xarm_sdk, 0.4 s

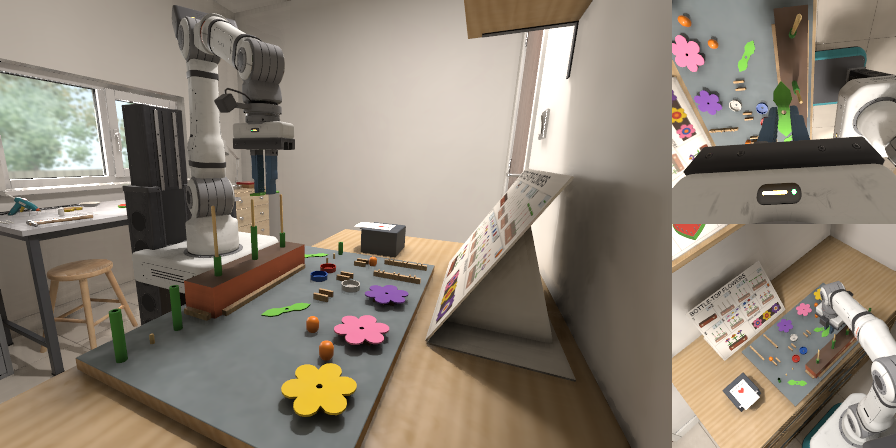R 378 -168 222, 0 0 -100, -100 2 0, 17. Camera 748 -665 281, -39 90 -21, 91 40 2
arm.set_servo_cartesian([377.9, -167.8, 221.7, -179.8, 0.0, -91.0])
arm.set_gripper_position(131)

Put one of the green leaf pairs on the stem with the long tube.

arm.set_servo_cartesian([355.1, -173.7, 216.4, -179.8, 0.0, -91.0])
arm.set_gripper_position(94)
